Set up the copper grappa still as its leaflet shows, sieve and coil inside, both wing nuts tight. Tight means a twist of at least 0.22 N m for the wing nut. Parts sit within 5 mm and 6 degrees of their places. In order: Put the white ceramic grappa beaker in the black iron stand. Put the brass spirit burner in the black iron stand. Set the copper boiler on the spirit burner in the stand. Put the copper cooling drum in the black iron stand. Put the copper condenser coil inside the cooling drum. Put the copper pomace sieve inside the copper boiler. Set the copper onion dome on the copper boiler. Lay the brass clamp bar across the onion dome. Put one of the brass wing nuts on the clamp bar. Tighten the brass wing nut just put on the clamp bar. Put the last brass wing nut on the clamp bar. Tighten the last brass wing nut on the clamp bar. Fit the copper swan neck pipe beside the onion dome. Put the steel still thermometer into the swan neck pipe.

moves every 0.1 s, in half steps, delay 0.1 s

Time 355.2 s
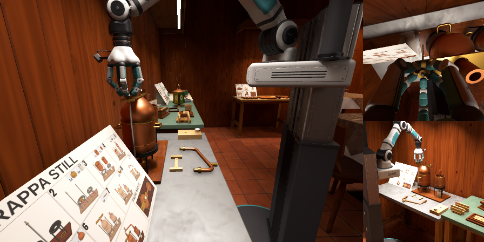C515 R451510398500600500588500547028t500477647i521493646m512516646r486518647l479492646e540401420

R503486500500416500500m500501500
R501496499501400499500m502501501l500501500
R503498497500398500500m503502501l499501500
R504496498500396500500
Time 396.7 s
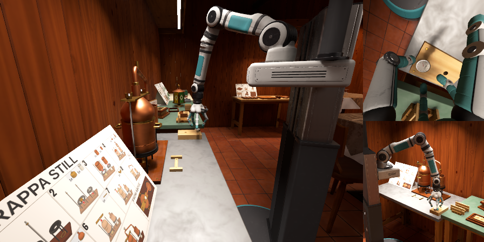C515 R527586528500600500409500542063t500460646i612463629m523532646r477531646l387463629e550429499

R503528497t500504500m498497500r503496500
R503518500t500504500m498497500r503496500
R501508499t500504500m498497500
R501502499t500504500m498497500r503496500
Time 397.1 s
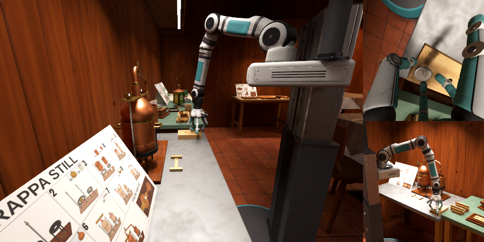C515 R527592528500600500409500542053t500466646i612463629m521529646r480527646l387463629e549433501

Rt500504500m498497500r503496500
Rt500504500m498497500
Rt500504500m498497500r503496500
Rt500504500m498497500r503496500
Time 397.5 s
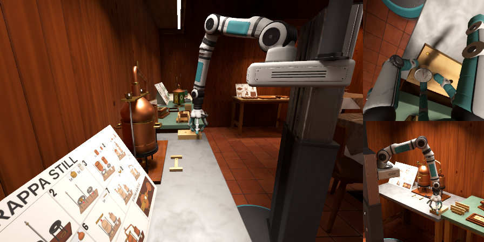C515 R527592528500600500409500542044t500470646i612463629m519526646r483523646l387463629e549433501

Rt500504500m498497500r503496500
Rt500504500m498497500r503496500
Rt500499500m498497501r500500499
Rm498497501
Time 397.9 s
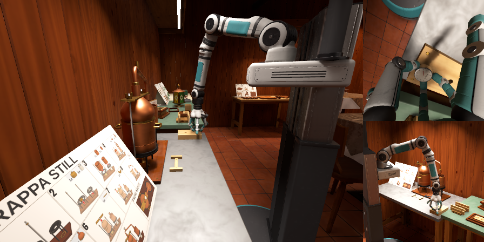C515 R527592528500600500409500542037t500473647i612463629m516522646r485521647l387463629e549433501

Rm497496500r499500499
Rm496495500
Rt500503499m498498499r501498500l501500501
R501488499t500507497i496501504m497496497r503496498l505501504
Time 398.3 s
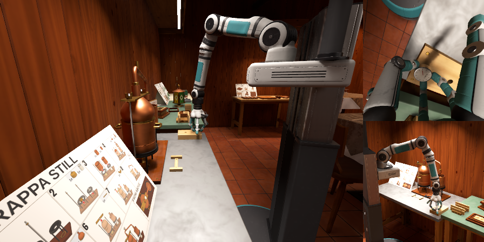C515 R527592527500600500409500542037t500471647i612463629m514520648r484521646l387463629e549433501

R501478499i494502505m498497497l506502505
R501466499m498496497l506502505
R501456499501500501500t500507498i494502505m497495498r503496498l506502505
R497432494507500507500t500508497i494502505m497494497r504495498l506502505
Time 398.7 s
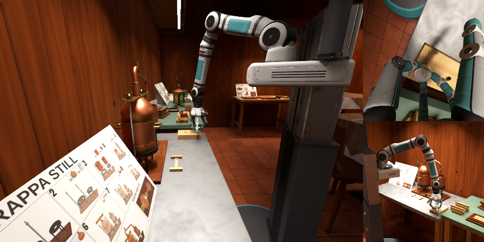C515 R527587527500600500409500542035t500473646i606465634m514520646r485520646l393465634e550427499

R494410486513500512500i494502504l506502505
R488402475519500518500i494502504l506502504
R480404463524500522500i494502504l506502504
R472408453519500520500i493502504l505502503
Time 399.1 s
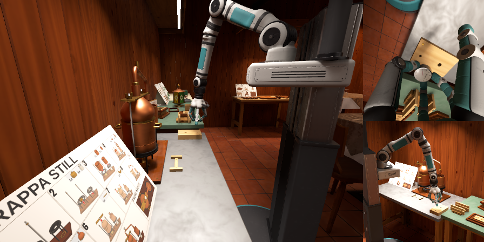C515 R524568524489599512410485541035t500474646i600467639m514520646r486520646l400467640e555408487

R468414449514500518500i493502504r503494497l505502503
R464420445505500513500
R459422441499500507500t500509496i495502502m495493497r504493497l504501502
R456424438496498504500t500510496m495492497r504492497l503501502
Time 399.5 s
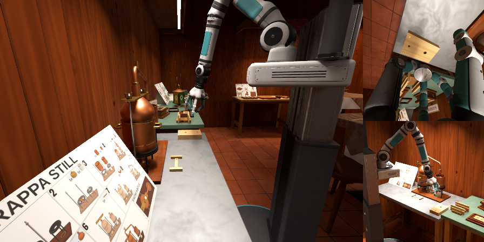C515 R517549513478595520413471540034t500473646i593470643m514520646r486520646l405469643e560394472

R453426436494498503500t500511495i497501501m495492496r504492496l503501501
R453428433494498503500
R453430433494498503500r505492496
R455430434494500503500l502501501
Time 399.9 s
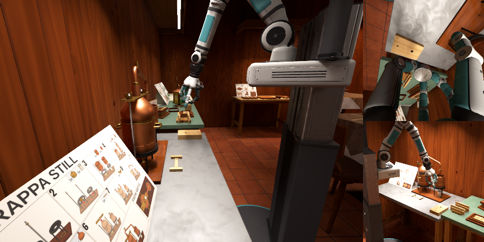C515 R506533498475595517413470540034t500473646i589471645m514519646r485519646l409470644e567385458

R455428437493500505500
R455428437493498505500
R455428437494498503500
R455430437494498503500
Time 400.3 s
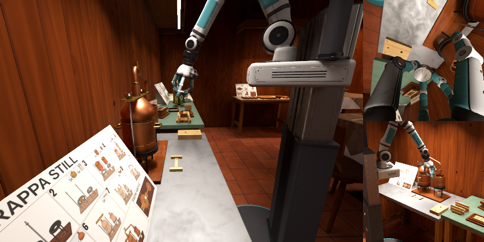C515 R496517484472595513414469541034t500473646i589471645m514519646r486519646l411471645e575380447

R455430437492498503500
R455430437492498503500
R455430437494498503500
R455428437494500503500
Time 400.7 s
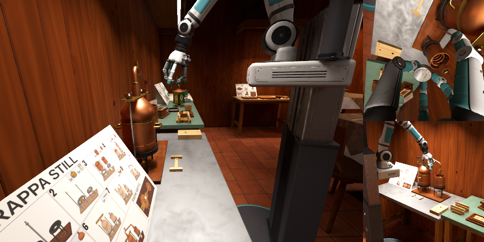C515 R486502469470595509414469541034t500473646i589471645m514519646r486519646l411471645e581378441

R456428438494500503500t500509496m497494497r504494497
R456430438493498502500t500510496m496493497r504493497
R455430437493498496500t500511495m496492496r505492496
R452430437492498488500
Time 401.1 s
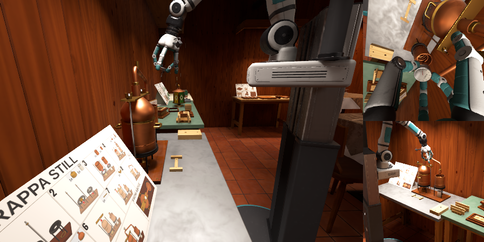C515 R475486455469595505414470542034t500473646i589471645m514519646r486520646l411471645e582377438

R449432440493500478500
R443436440494500471500
R441442440494500468500
R444460452496500475500
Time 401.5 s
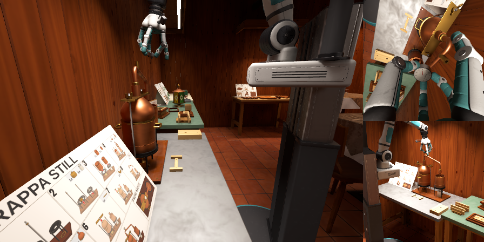C515 R463472441487599501410488543034t500473646i589471645m514519646r486519646l411471645e566382437

R450480468499500483500
R465496485498500490500
R477504495t500508497m497495498r502494497
R490504502500500500500
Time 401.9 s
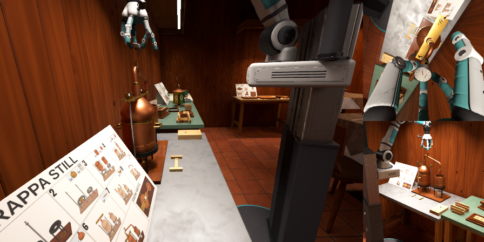C515 R453469434500600500410500543034t500473646i589471645m514519646r486519646l411471645e554389435

R497502503
hold
R501498501
hold
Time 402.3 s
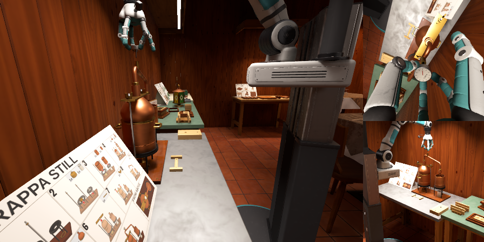C515 R452469434500600500410500543034t500473646i589471645m514520647r485519646l411471645e553389435

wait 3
R504496504
hold
R504498504
hold
